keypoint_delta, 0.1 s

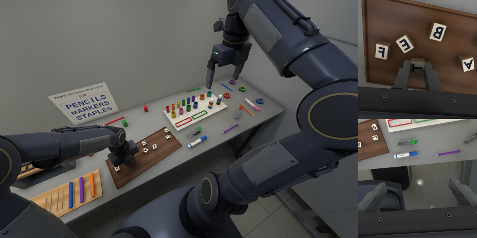R 156 272 413, 0 100 0, 89 0 46, 110. L -230 614 254, 0 100 0, 74 0 67, 23. Base. Camera 648, 0 76 65, 100 0 0

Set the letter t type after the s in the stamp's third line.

R500500499500500501500499501 L492469499483500484516499516 B500500500
